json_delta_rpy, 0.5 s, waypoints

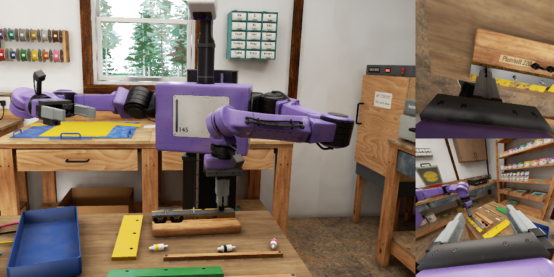R 481 -268 274, 32 95 -7, 95 -31 5, 94. L 453 124 57, 0 0 -100, 34 -94 0, 3. Camera 1383 243 413, -97 -17 -20, -17 98 2

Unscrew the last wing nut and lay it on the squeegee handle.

{"right": {"position": {"x": 0.9, "y": 0.8, "z": -0.4}, "rotation": {"roll": 0.0, "pitch": 0.1, "yaw": 0.0}}, "left": {"position": {"x": 1.6, "y": 0.7, "z": -2.7}, "rotation": {"roll": -0.1, "pitch": 0.0, "yaw": 78.1}, "grip": 0.00}}
